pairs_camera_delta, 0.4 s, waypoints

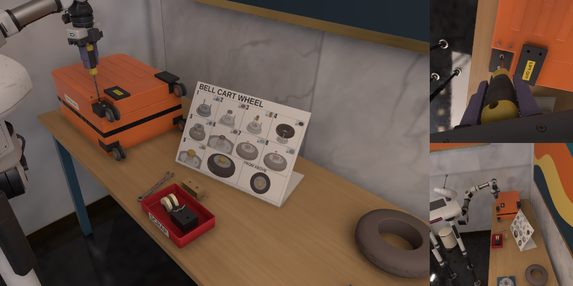R -411 -268 1142, 1 84 54, 38 -50 78, 33. Base. Camera 745, 0 -84 -55

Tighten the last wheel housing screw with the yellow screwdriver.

position x=-1 y=+6 z=+4 rotation rx=+0.1 ry=+29.8 rz=+19.6 grip=-32 | base forward=+0 left=+0 turn_left=+0.0
